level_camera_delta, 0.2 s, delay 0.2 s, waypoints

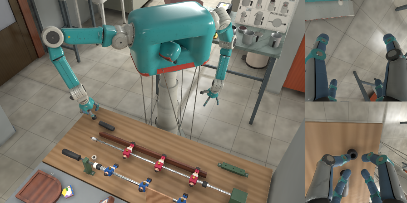R -364 1144 1085, 13 96 27, 93 -21 31, 34, tips 0 -24 123, 24 0 123, 0 24 123, -24 0 123. L 405 1445 1489, -10 94 32, -80 -27 54, 126, tips 0 73 123, 73 0 123, 0 -73 123, -73 0 123. Base. Camera 2032, -1 70 71, 100 1 0

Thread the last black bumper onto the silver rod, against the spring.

R501509501500500500499t500500500i500500500m500500500r500500500 L500500499500499500500 B500500500
